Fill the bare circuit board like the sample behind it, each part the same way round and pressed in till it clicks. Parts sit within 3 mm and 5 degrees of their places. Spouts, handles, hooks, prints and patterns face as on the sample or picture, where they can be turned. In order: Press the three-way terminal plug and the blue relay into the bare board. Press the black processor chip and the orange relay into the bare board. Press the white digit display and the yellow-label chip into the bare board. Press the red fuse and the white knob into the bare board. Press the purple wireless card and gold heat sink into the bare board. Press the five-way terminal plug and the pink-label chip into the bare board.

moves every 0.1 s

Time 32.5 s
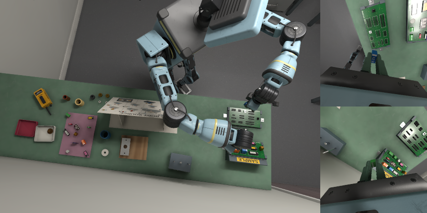C577 R582771264500600500571500571014e510719291 L616782316500600500446500416013e650715387

L508544472500483500500e486523479
L507546473499483500500
L507546475499483499500
L506544477500483499500
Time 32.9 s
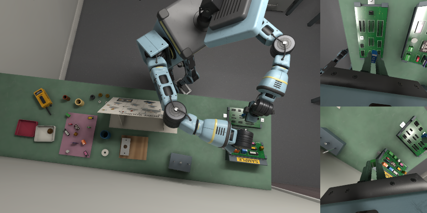C577 R582771264500600500571500571014e510719291 L619802305500600500469501405013e643727377

L505538481500484500500
L504531486499487500500
L503521492499491500500
L501512497
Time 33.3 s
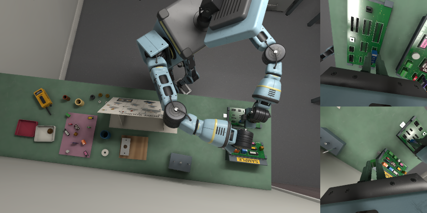C577 R582771264500600500571500571014e510719291 L620813299500600500486500401013e637737372

L500505499500498500500
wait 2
L500500500
hold
L500501500
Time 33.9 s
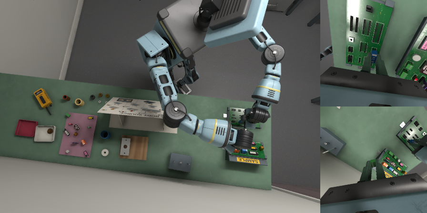C577 R582771264500600500571500571014e510719291 L620814299500600500487500401013e637738372

L500503500
L500504500500501500500
L500505500
L500505501
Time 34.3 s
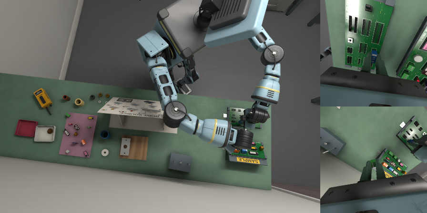C577 R582771264500600500571500571014e510719291 L620816299500600500486500401013e636738372

L500504501
L500504500
L500504500
hold
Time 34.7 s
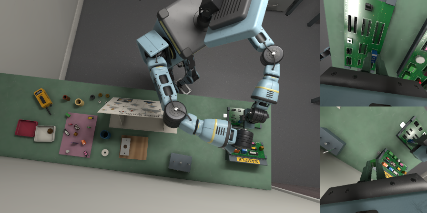C577 R582771264500600500571500571014e510719291 L620817299500600500487500401013e636739372

hold
L500509501
L500515502501500499500
L501521503
L501526503502500500500
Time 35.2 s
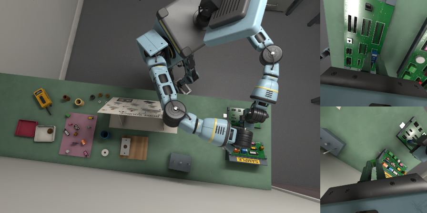C577 R581771265500600500571500571014e510719291 L620818299501600499487500401014e636740371

L501526504
hold
hold
hold
L501513502501500500500
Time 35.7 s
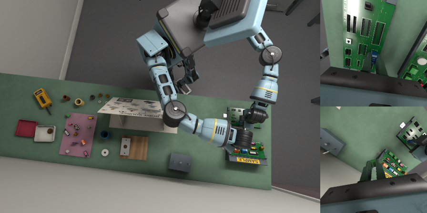C577 R581772265500600500571500571014e510719291 L620819299501600500487500401013e635741371

L500506501
L500501500500500500500
L500498500
L500497500
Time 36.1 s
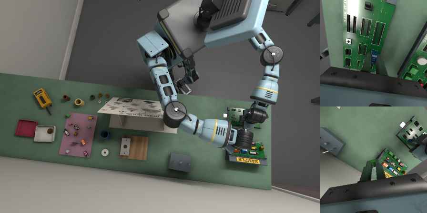C577 R582772264500600500571500571014e510719291 L620819299501600500487500401013e636740372

hold
hold
hold
L500500500
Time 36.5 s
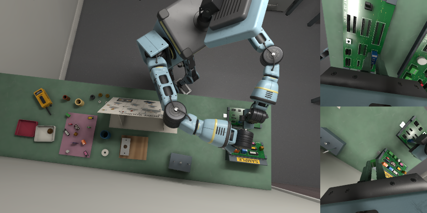C577 R582771264500600500571500571014e510719291 L620819299501600500487500401013e636740372

hold
hold
hold
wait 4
L500500500500500500510
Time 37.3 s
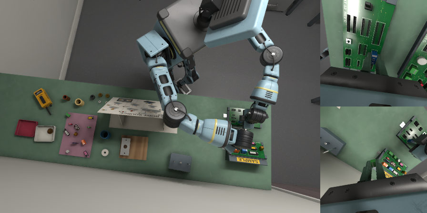C577 R582771264500600500571500571014e510719291 L620819299501600500487500401013e636740372

L500500500500500500506
hold
hold
hold
R501500501500499500500 L500498500
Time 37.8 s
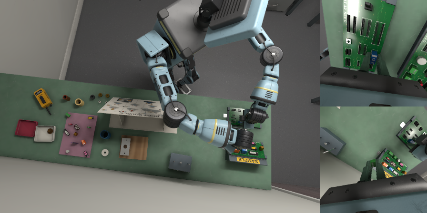C577 R582771264500600500571500571014e510719291 L620819299501600500487500401019e636740371

R502500503500498500500 L500494500
R505500507500496500500 L501489500500501500500
R509500512500494500500 L502485502500502500500
R513500517500492500500 L505479504500505500500
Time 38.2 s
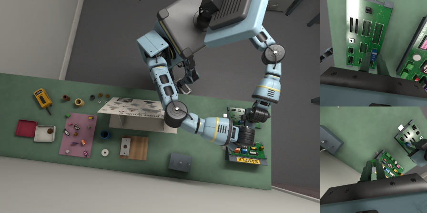C577 R584771268500600500565500576014e511719292 L621813300501600500484500401019e637737372

R516500522500491500500 L510474507500508500500
R519500526500491500500 L515468511500510500500
R522501529500491500500 L519464515500513500506
R524503530500491500500 L524462517500514501500
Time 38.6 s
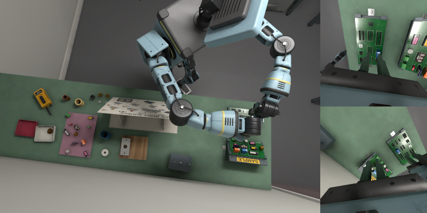C577 R593772279500600500554500584014e517719294 L628799305501600499468500405025e644729378

R524506531501491500500 L529462520501514501500
R523511531501490500500 L531463522501513500500
R523516531500490500500 L531463522500514500500
R523522530500491499500e521507509 L530466522500514500500
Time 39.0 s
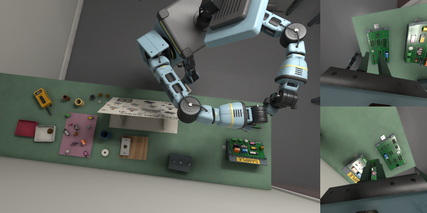C577 R602776291500600500543500590014e526721297 L640784313501600499451500413025e654721389

R523528530500491499500 L531470522501513500500
R522533531500491500500 L531476522501513500500
R523537531500491500500 L531482522500514500500
R522538529500491500500 L531487522500514500500
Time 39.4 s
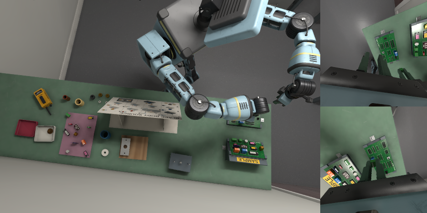C577 R613792306500600500529500596014e536727302 L655773323501600499432500426025e661716400

R521538527500490499500 L532493522500514500500
R518537524500490499500 L532497522501514500500
R514534519500491500500 L531500522501513500500
R510530514500493500500 L529500520500513500500e509501519
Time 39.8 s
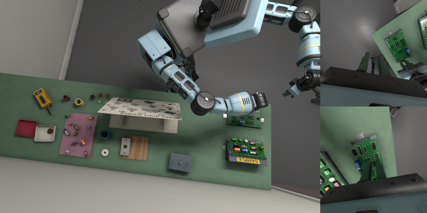C577 R620808315500600500515500599014e545737308 L669771333500600500419500442025e666717410

R507525510500495500500 L527501519500514500500e507499518
R504519505 L523500516500513500500e506501514
R501513502 L518500512500512500500
R500508500 L513500509500510500500
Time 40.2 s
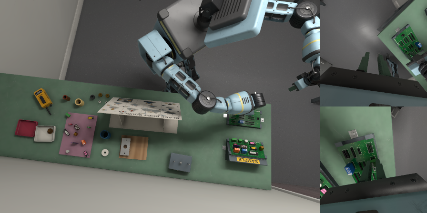C577 R622815317500600500512500599014e548742311 L678772339500600500409500458025e669718416

L508498506500507500500
L504500503
hold
hold
hold
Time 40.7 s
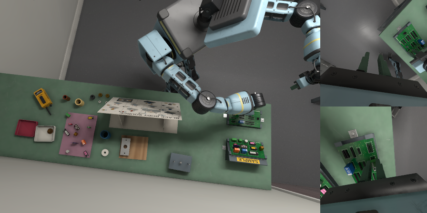C577 R622815317500600500512500599014e548743311 L680771340500600500407500462025e669718417

R499501500
R499502499500500499500
R499503499
R499504499
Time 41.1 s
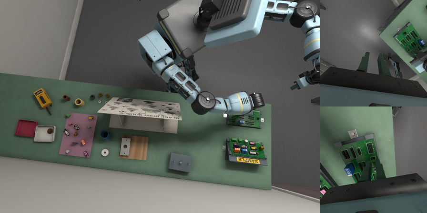C577 R622816317501600500512500599014e547743310 L680771340500600500407500462025e669718417

R499504499
R500504500
R500504500
R500504500
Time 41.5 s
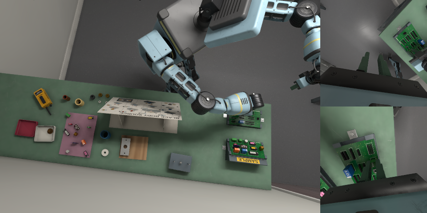C577 R622818317501600500512500599014e547744311 L680771340500600500407500462025e669718417

hold
R500503500
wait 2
R499509500500499501500
R498514500
R497520500500500501500
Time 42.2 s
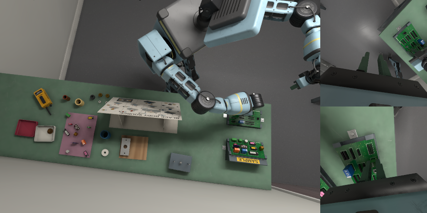C577 R622818317501600500512500599014e548744311 L679771341500600500407500462025e669718417

R497524500
R497524500500500502500
hold
hold
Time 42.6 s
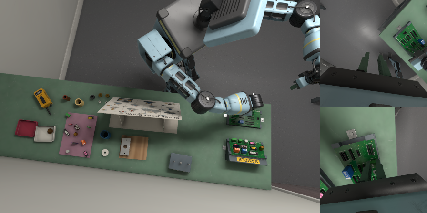C577 R622819317501600499512500599014e548745311 L679771341500600500407500462025e669718417

hold
R498512500
R499506500500500501500
R499501500500500500500
R500498500
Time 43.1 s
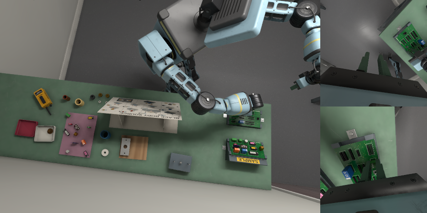C577 R622819317501600500512500599014e548745311 L680771340500600500407500462025e669719417

hold
hold
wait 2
R500500500
hold
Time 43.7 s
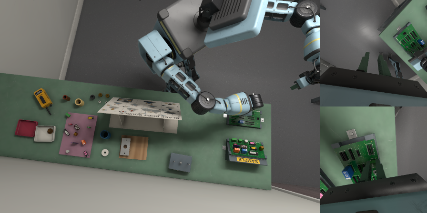C577 R622819317501600500512500599014e548745311 L680771340500600500407500462025e669718417

hold
hold
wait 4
R500500500500500500510
R500500500500500500506
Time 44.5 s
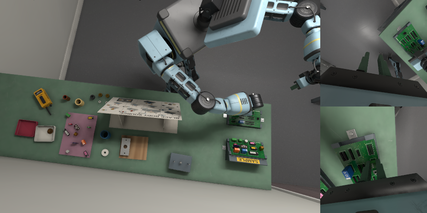C577 R622819317501600500512500599021e548745311 L680771340500600500407500462025e669718417

hold
hold
hold
R500498500 L500500500500502500500
R500494500 L500500500500504500500
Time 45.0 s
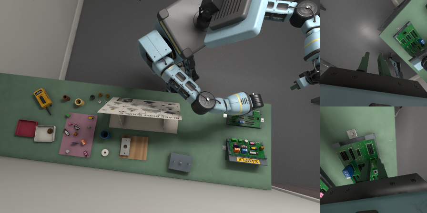C577 R622818317501600500512500599020e548745311 L680771340500600500407500464025e669718417

R499489499 L500500500500507500500
R499485499500501500500 L500501500500512500500
R497479496500503500500 L500501500500517500500
R494473491500506500500 L500500500500521500500
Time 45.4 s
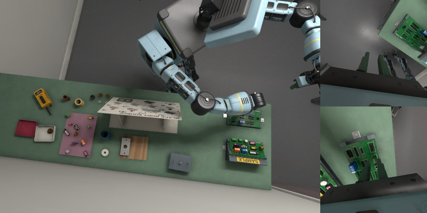C577 R621811316501600499515500599020e546741309 L680771340500600500401500484025e669719417

R491467485500510500500 L500500500500524499500
R488463481500513500505 L500501500500525499500
R484462476500514500500 L500501500500524500500
R481462471501514501500 L500500500500524500500
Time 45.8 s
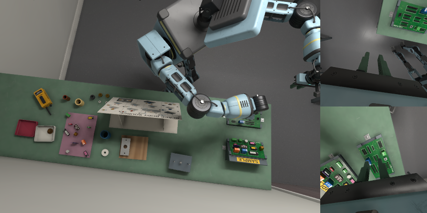C577 R615794307501600499534500594025e540732304 L680771340500600500402500520025e670720417

R480462468501514501500 L500500500500525500500
R479462467500514500500 L500500500500525500500
R480466469500514500500 L500500500500524500500
R482471472500514501500 L500500500500524500500e499497500
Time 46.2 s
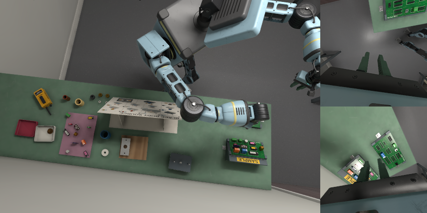C577 R606779293501600500553500585025e530724299 L680771340500600500416500555025e670721417

R485477476500513501500 L500501500500522500500
R488481481500512500500 L500500500500518500500
R491490486500510500500 L500501501500513500500
R494494491500507500500 L500499500500508500500
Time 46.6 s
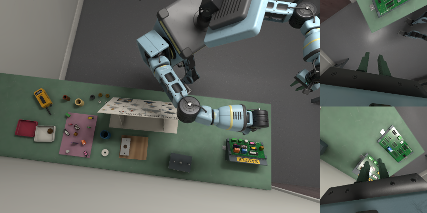C577 R601772285501600500566500575025e526720297 L680771340500600500432500574025e670720417

R497498496 L500500500500504500500
R499499498500501501500
hold
R501500500500500500500
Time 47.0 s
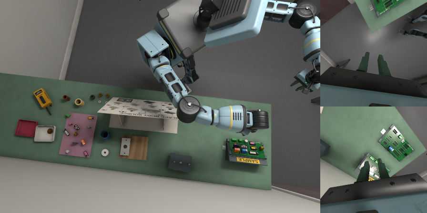C577 R601771285500600500567500574025e525719297 L680771340500600500434500575025e670720417

hold
B500499499
B500498497
B499496494
B498493491
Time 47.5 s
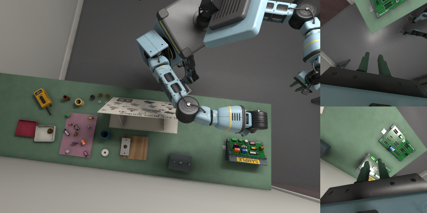C577 R599771284500600500568500573025e523719297 L679771339500600500434500575025e669720416

R499500500 B498491487
B498489484
B497487481
B497485478
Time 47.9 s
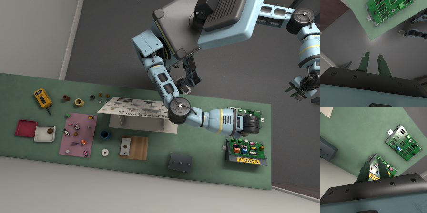C577 R588771279500600500571500570025e514719296 L670771330500600500438500578025e664720408

B497483475
B496481473
B495479470
B495477467
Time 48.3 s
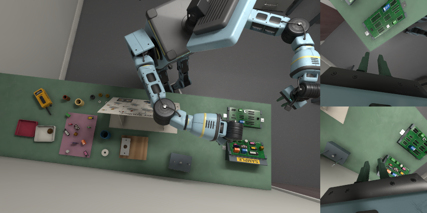C577 R569771272500600500577500564025e496720294 L655772316500600500445500583025e656720394

B495475465
B494474462
B493472460
B493471458
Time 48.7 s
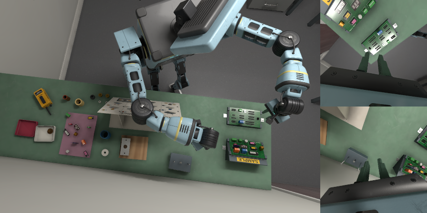C577 R542772265500600500584500555025e472720295 L632772299500600500454500589025e642720376

B493469455
B493468454
B492467452
B492466450
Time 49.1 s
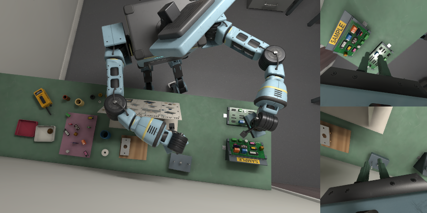C577 R508772260500600500590500543025e443719300 L602772281500600500467500594025e622720357

B492464448
B491463447
B491462445
B491462445
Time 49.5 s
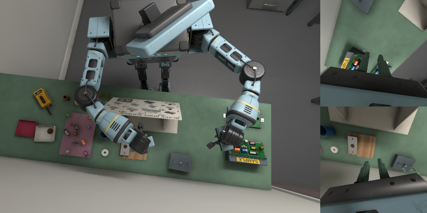C577 R467772261500600500596500527025e410720311 L564772267500600500483500599025e596720337

B491462445
B490461443
B490460442
B490460442
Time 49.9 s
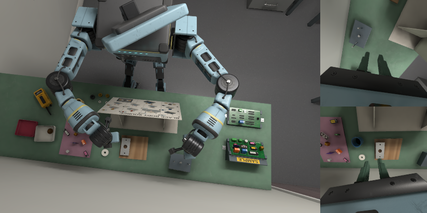C577 R426771269500600500599500511025e377720328 L522771258500600500500500600025e565720322

B490460442
B490460442
B491460443
B491460442
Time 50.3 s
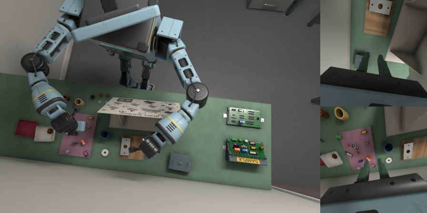C577 R385771284500600500600500493025e348720351 L478771257500600500518500598025e532720312

B490461442
B490461443
B490461444
B491462445
